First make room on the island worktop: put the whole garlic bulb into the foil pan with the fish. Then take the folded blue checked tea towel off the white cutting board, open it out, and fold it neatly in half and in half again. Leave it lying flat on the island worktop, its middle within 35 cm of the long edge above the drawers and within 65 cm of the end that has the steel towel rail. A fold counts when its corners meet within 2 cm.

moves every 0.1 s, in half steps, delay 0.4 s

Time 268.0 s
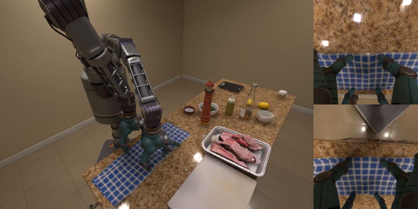C532 R455685422499600502568500574107t500432732i537664706m500567734r463664706e431494389 L491686388500600500431500428095t500563732i537336706m500440735r463341711e454546480

R497460503i500496504m500497500r500496504 L496458505m500500499
R499466504i500496504r500496504 L498462506
R499476504t500501500i500501499r500502499 L499474504
Rt500501500i500501499r500501499 L499488502
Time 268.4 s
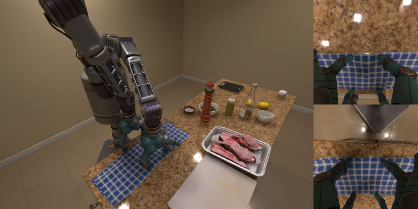C532 R455683422498600502568499574112t500429732i537664706m500569735r463664707e431493390 L491684388500600500431500428096t500563732i537336706m500439736r463341711e454544480

R497496500i500504497r500503497
Rr500503497 L496496502
Rr500504496
Rr500505496
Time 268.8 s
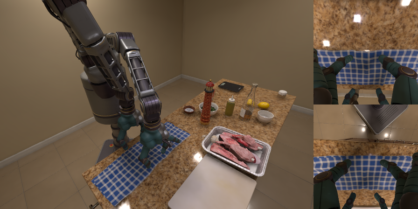C532 R455677423498600502568500574108t500431732i537661709m500567735r463662709e430485395 L491678389500600500431500428096t500563732i537336706m500439735r463341711e454538481

hold
R496498505r500503497
R496498505 L498496506
hold
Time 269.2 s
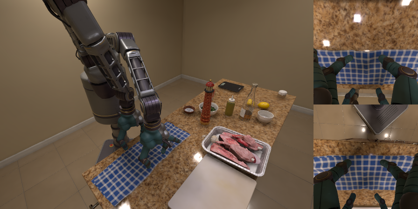C532 R455677422498600502568500574107t500431732i537665706m500567735r463661710e431484396 L491678388500600500431500428096t500563732i537336706m500439735r463341711e454538481

hold
hold
hold
Rt500505500m500495500 Lt500494500m500506500r500495495
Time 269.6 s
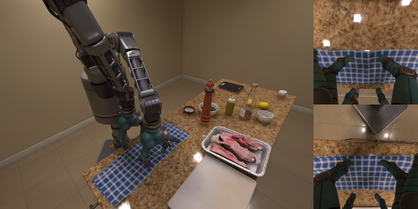C532 R455677423498600502568500574107t500431732i537665706m500567735r463665706e431484396 L491678389500600500431500428096t500563732i537336706m500439735r463341711e454538481

R500498503t500511500m500489500 L497498503t500489500m500511500
R500500503t500512500m500488500 L498498506t500488500m500512500
R502500504t500512500m500488500 L498498509t500488500m500512500
R502500504t500512500m500488500 Lt500488500m500512500e507514501
R503500503500500500500t500512500m500487500 L498498509t500487500m500512500
R503500503t500512500m500487500 L497500510t500487500m500512500
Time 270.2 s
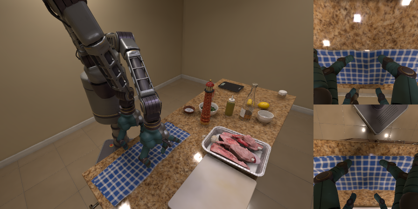C532 R455677423498600502568500574099t500435732i537665706m500562735r463665706e431484396 L491678389500600500431500428087t500559732i537336706m500444735r463342712e454537481

R503500503t500513500m500487500 L495498509t500497500m500501500
Rt500513500m500487500 L497496507t500494498i500503503m500509498r500495496
R502498501500502500500t500503499i500499500m500496499r500499501 L499496507t500497500i500499500m500503500r500494494
R503500503t500509498i500496503m500486496r500494505 L498498509t500495500m500505500r500494494
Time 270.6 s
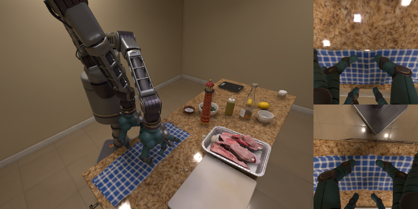C532 R456677423498600502568500574070t500449732i537665706m500547735r463665706e432485395 L491678390500600500431500428058t500545732i537336706m500459735r463342712e455537482

R503500503t500505500i500500499m500497500r500499500 L498498509500498500500i500499499m500502501
R502500504t500506499i500498502m500491498r500498502 L498498509t500496499i500502501m500507498r500495496
R502500504t500500501i500502498m500503502r500504497 L499498507t500489496i500506505m500518494r500499499
R502500504t500500501i500502499m500503501 L499498507t500497499i500498498m500503499r500494494
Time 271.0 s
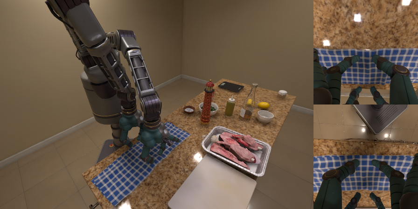C532 R457678423498600503568500573042t500462732i537664707m500533735r463664706e432486395 L491679391500600500431500428041t500537731i537337707m500467734r463341711e456535482

Rr500501499 L497498507t500501501i500496496m500495502r500494494
R500498503 L497498507i500495496m500490504r500494494
R500498503 Li500494494r500496496
Li500494494
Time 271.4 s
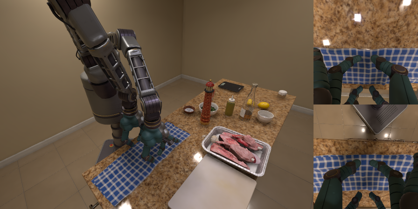C532 R458679423498600503568500573031t500467731i537662708m500526733r463663708e433487395 L491679392500600500432500427028t500532731i537342713m500475732r463342712e456534483

Li500494494r500492493
Li500496497
Li500496497
R497498503 L497498503i500494494r500494494
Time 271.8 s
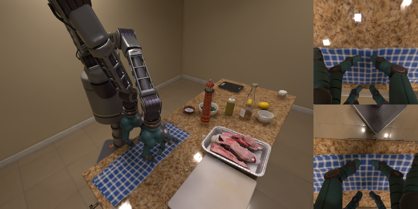C532 R458679423498600503568500573035t500467732i537665706m500530735r463664707e434487395 L491680393500600500432500427033t500532731i537342712m500471734r463344714e456534483

R497506503 L497504503i500496496r500495495
R497516503 L497514503i500495495r500495495
R499522502 L497522503i500496496r500496496
R499524502 L497524503i500496496
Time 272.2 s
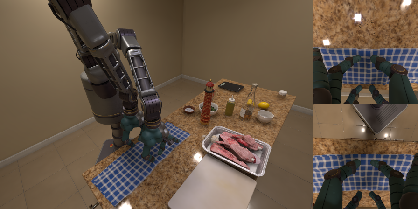C532 R458679423498600503568500573035t500467732i537665706m500530735r463664707e434487395 L491680393500600500432500427034t500532732i537340711m500470735r463340710e456534483

R497520503 L499518502
R497512503 L499512504i500496496r500496496
R499508504t500499500 Li500496496r500496496
L499502504i500496496r500496496
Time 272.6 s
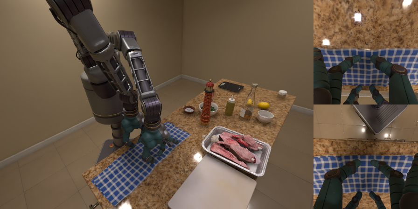C532 R458682423497600503568500573035t500467732i537665706m500530735r463664707e435491393 L491683393500600500432500427034t500532732i537341712m500470735r463340711e456537482

Li500491492m500499500r500496496
Lt500501501r500496496
Rt500502501m500499501 Lt500499501m500502500r500492493
Rt500504501m500496501 Lt500496500m500505500r500491492
